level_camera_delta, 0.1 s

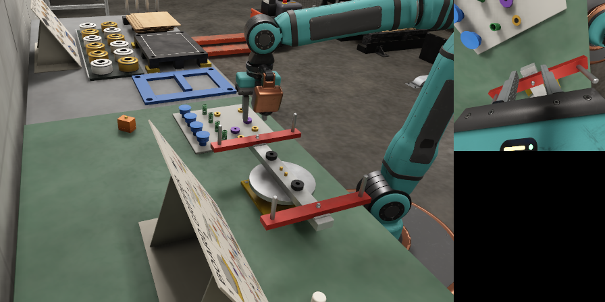R 99 502 963, 0 100 -2, 98 0 19, 44. Base. Camera 632, 2 54 84, 100 -4 0

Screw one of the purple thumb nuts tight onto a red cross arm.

R475502568502467500500 B500500500
